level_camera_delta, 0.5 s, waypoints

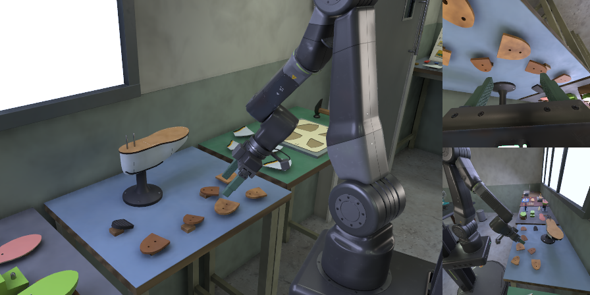R 25 553 957, -60 80 0, 0 0 -100, 85. Base. Camera 647, 1 42 91, 100 -2 0

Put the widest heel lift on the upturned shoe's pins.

R509509491500549499500 B500500500
